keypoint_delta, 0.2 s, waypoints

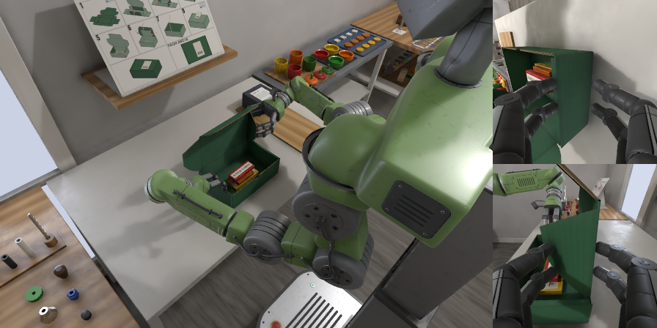R 41 743 895, -70 21 -69, -71 -4 71, 51, tips 18 -35 147, 18 33 147, -18 33 146, -18 -33 147. L -80 833 657, 48 73 50, -51 69 -51, 45, tips 18 30 146, 18 -31 147, -18 -30 147, -18 30 147. Base. Camera 1703, 2 72 69, 100 -3 0

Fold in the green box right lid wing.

R492500498493499507507501493t500506499i500495500m500495500r500505500 L504508501504493501490515488i500516497m500509499r500501500 B500500500
